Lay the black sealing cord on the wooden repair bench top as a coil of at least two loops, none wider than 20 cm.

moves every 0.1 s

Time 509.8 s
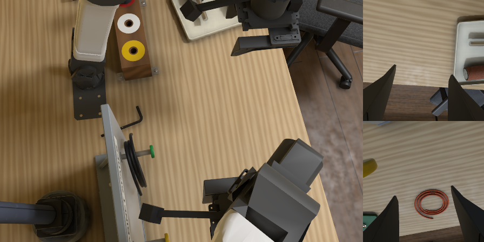C573 R512664256500600501488499599075 L524665341501600499488501599075

hold
L497499498498503499500
L493498494496507496494
L488494487491514493500
L485491479486522488495
L483489472481528485500
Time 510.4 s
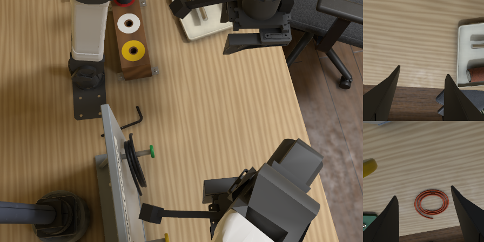C573 R512664256500600501488499599075 L520663338504600494496506600064

L481488467478533483495
L480487464476536481500
L480486462475538480495
L478486460475539479500
L477485459475540479496
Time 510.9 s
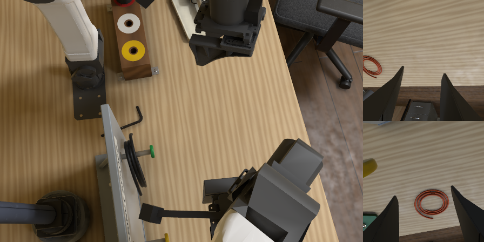C573 R512664256500600501488499599075 L511659327516593466535527590054

L475486458475540479500
L474486457474540479495
L472486457474540479500
L469486457474539479496
L466486457474539479500
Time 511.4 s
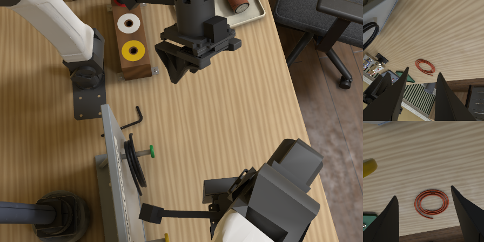C573 R512664256500600501488499599075 L500655314513576436576534556041

L464486456474538479496
L464487456474537479500
L464488457475535480500
L468489462478530482500
L475490469482524485500
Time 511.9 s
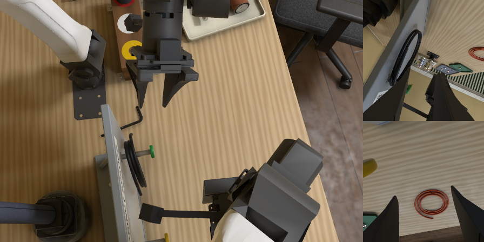C573 R512664256500600501488499599075 L487652300495555417597523510037

L484491478486517489500
L492493486
hold
hold
L499498496
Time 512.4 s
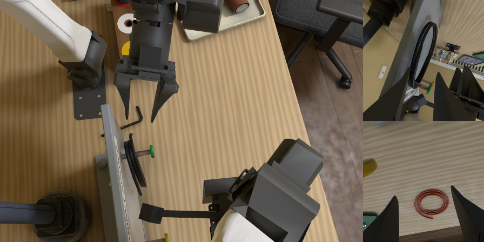C573 R512664256500600501488499599075 L483650294488547413599515494037

L496499490497502499500
L493501483496502500500
L493503477495501500500
L497505474495500501500
L504506473
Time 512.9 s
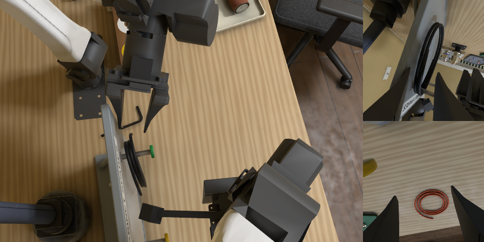C573 R512664256500600501488499599075 L480652290485545412599514490037

L500499503501500501500
hold
L497499505501501500500
hold
L497500502
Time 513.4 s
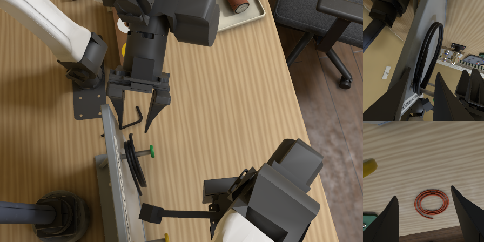C573 R512664256500600501488499599075 L481651291485546412599514491037

L498501499500501500500
L500503495499501500500
L502505490498501501500
L504505486497501501500
L505505483
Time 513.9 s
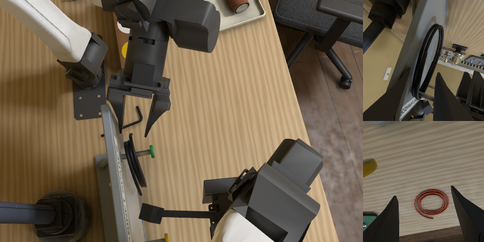C573 R512664256500600501488499599075 L480653289483545412598514489037

L505503481496501502500
L505503480
L505502481496500502500
L504500484496500502500
L503499488
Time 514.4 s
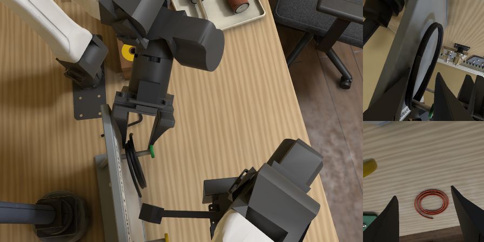C573 R512664256500600501488499599075 L481655283481543412598516487037

hold
hold
hold
L500498498498500500463
hold
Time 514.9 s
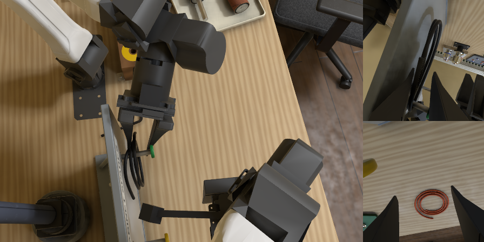C573 R512664256500600501488499599075 L482655282482542411598516487016

hold
hold
hold
hold
hold
L503489499
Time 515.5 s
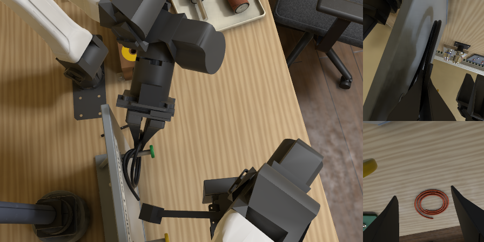C573 R512664256500600501488499599075 L482655282482542411598516487004

L506480500500500501500
L514474503504498501500
L521477507510496502500
L527488513517493503500
L535497516521492501500
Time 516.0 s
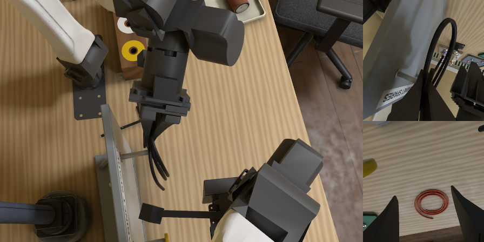C573 R512664256500600501488499599075 L488647283484549414598520493004

L539503519523491498500
L534507523524491499500
L525510526525491501500
L518510526523491503500
L511509521518493503500
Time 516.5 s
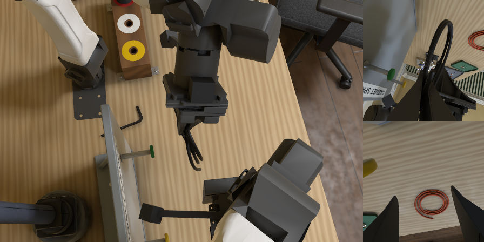C573 R512664256500600501488499599075 L501647289493568427598518507004

L504507516
hold
hold
hold
L500507503506497501500
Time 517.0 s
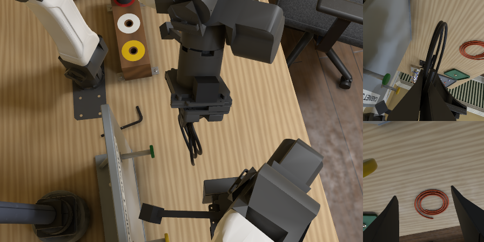C573 R512664256500600501488499599075 L501649291494573432598519511004

L501514503511495502500
L503523506517492502500
L506529508521490501500
L510532510524488500500
L513533510525487500500
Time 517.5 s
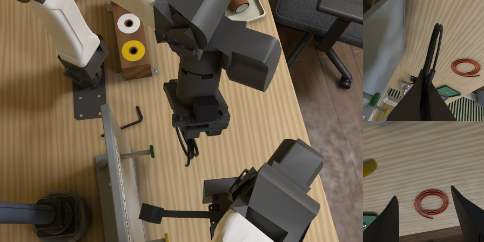C573 R512664256500600501488499599075 L500657292494584447596520520004

L514534511526486499500
L514535511526486499500
L513535512526486499500
L514535512526486499500
L517534514524487500500
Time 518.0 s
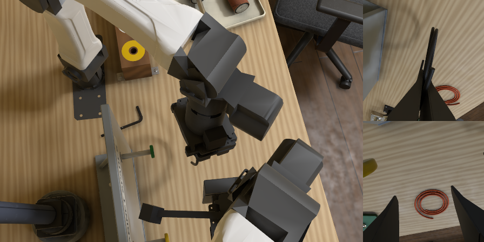C573 R512664256500600501488499599075 L503670295496596474592514537004

L516526512519489499500
L513516510
hold
L506502503503497498500
hold
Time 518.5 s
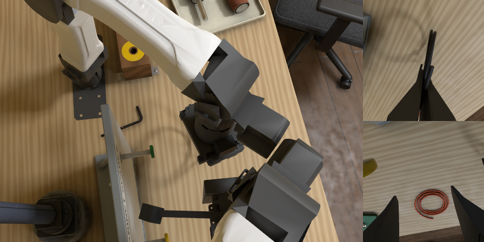C573 R512664256500600501488499599075 L506675298497599486589509545004

hold
hold
hold
hold
hold
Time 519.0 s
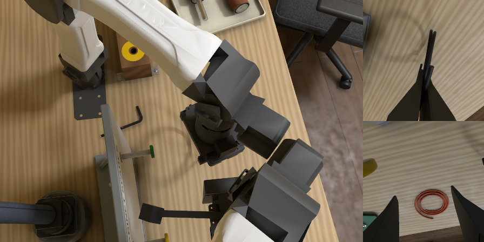C573 R512664256500600501488499599075 L507675298498599486589508545004

hold
L502502506502495499500
L503505512504491499500
L505509522507486500500
L510513531508482501500
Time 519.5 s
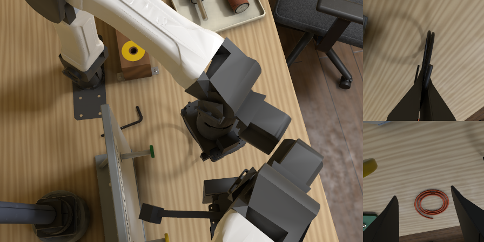C573 R512664256500600501488499599075 L507677301498599489585508552004

L518516536507482503500
L526519539505484504500
L532522537502488505500
L536524534499491506500
L535529528496496506500
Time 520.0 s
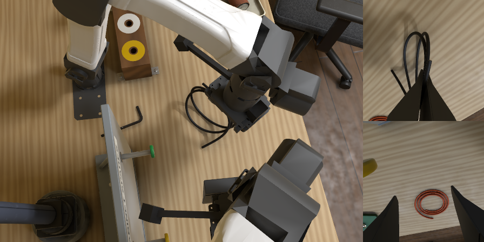C573 R512664256500600501488499599075 L517684316492599494572510569004

L531532522494499506500
L525533516493502505500
L520532511494503504500
L515530507495503502500
L512526504
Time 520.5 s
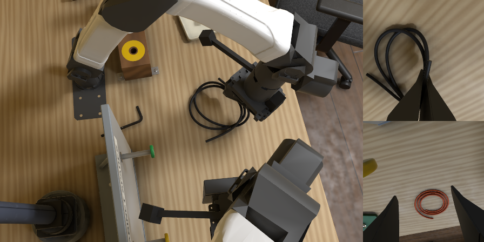C573 R512664256500600501488499599075 L524696323484598489570519569004

L509518501
L506511499
hold
hold
hold
L501502499499501500535
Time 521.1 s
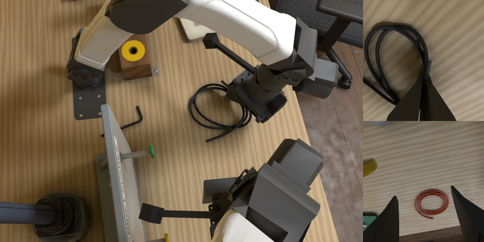C573 R512664256500600501488499599075 L526699323485598488571519568004

hold
hold
hold
L502498500499500500507
L504492502
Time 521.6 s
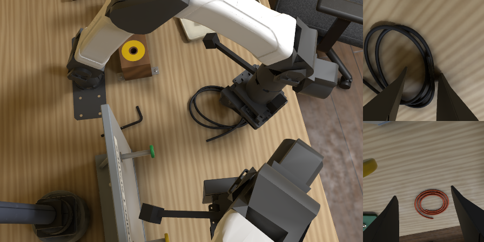C573 R512664256500600501488499599075 L526700323485598488571519568046

L505482505499500499509
L504472509
L500462512499501500509
L494452514499501499500
L487448516500501499508
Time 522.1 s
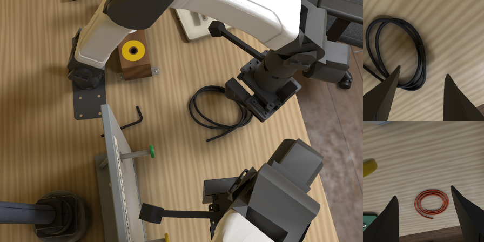C573 R512664256500600501488499599075 L530690326490599487571516569064

L482447517500501499500
L481453516500501500504
L482461515
L485472512501501501500
hold
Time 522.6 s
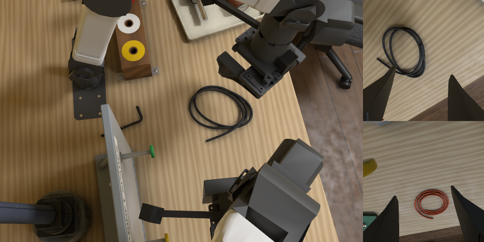C573 R512664256500600501488499599075 L526673332494599486571514569075

hold
hold
hold
hold
hold
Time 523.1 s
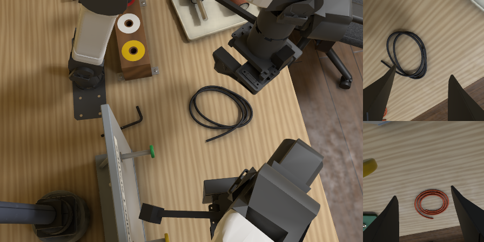C573 R512664256500600501488499599075 L524672332493599487571515569075

hold
hold
hold
hold
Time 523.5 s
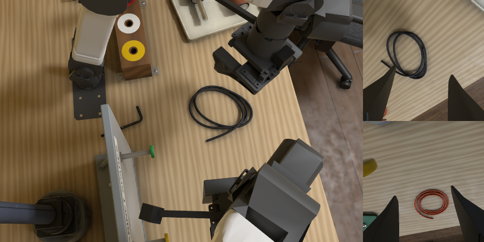C573 R512664256500600501488499599075 L524672332493599487571515569075

hold
hold
hold
hold
hold
hold
hold
hold
hold
hold
L499498502
done
